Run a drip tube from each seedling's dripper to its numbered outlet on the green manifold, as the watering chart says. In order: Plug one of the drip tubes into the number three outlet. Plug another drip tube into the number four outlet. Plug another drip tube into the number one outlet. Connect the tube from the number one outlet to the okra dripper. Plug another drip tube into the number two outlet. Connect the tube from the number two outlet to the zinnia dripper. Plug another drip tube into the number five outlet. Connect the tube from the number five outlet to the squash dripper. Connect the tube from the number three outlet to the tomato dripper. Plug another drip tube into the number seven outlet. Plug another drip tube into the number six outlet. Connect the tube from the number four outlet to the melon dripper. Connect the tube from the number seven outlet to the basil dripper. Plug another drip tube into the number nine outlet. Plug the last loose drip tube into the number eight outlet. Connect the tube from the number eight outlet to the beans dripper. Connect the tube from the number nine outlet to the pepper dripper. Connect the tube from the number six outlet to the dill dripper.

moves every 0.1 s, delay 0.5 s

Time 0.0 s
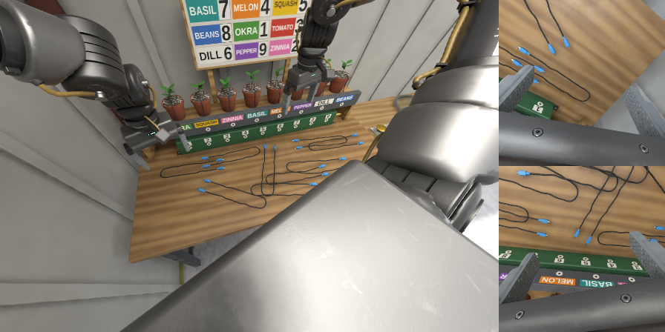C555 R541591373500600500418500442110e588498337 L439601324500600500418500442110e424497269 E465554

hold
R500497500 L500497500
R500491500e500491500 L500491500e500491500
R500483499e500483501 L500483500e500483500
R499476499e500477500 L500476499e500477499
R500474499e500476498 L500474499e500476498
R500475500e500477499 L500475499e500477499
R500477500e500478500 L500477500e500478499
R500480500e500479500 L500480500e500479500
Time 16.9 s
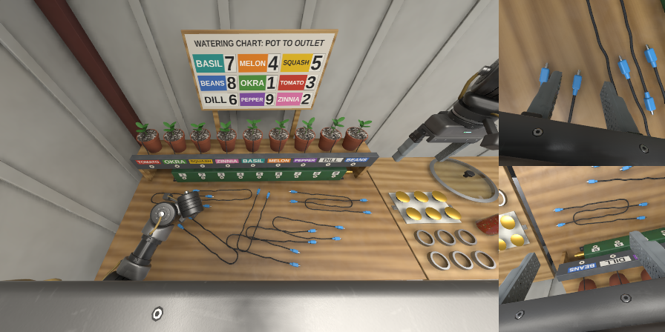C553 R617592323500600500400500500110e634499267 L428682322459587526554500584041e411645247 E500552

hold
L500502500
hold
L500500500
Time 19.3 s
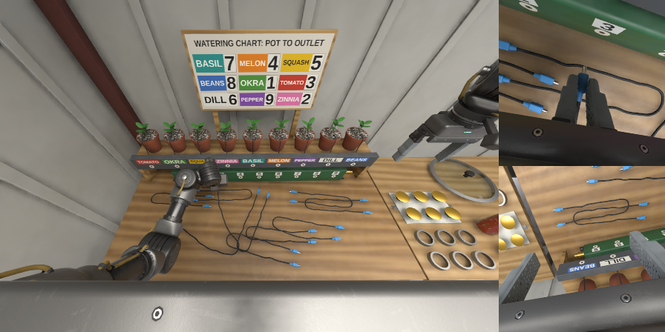C553 R617592323500600500400500500110e634499267 L462680356497594535600501507012e431640274 E500552

hold
L500501501
hold
hold
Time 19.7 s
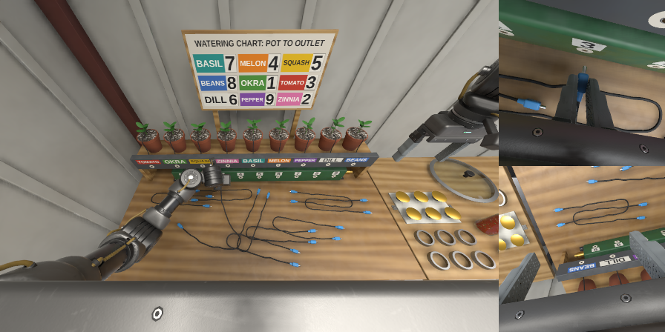C553 R617592323500600500400500500110e634499267 L464685362499590544600501501012e416634282 E500552

L499500501
L499500504
L499499507
L500499510
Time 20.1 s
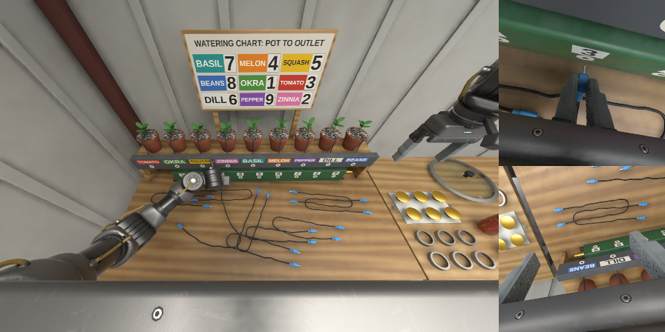C553 R617592323500600500400500500110e634499267 L464688364499588548600500501012e413632283 E500552

L500499512
L500499514
L500500518
L500501520
L500501521
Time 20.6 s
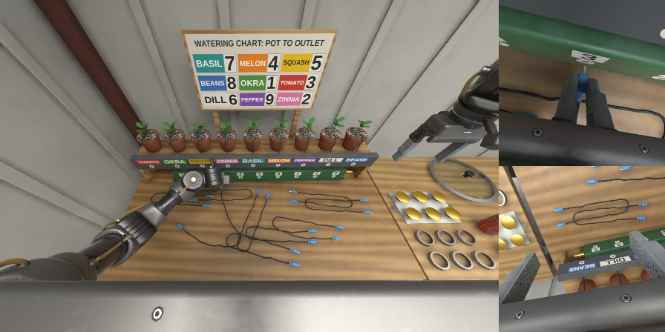C553 R617592323500600500400500500110e634499267 L463688366499588548600500501012e413632284 E500552

L500501518
L500501519
hold
hold
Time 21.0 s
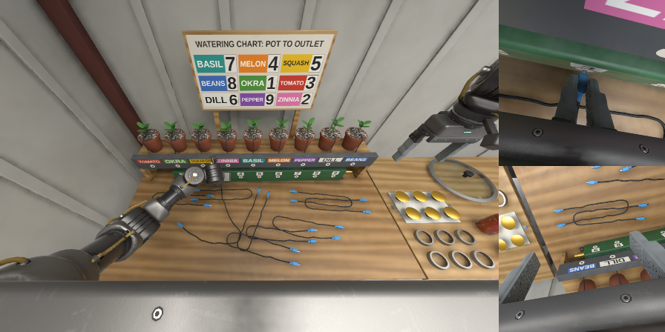C553 R617592323500600501400500500110e634499269 L463688370499588547600501501012e416630289 E500552

hold
hold
hold
L501501514
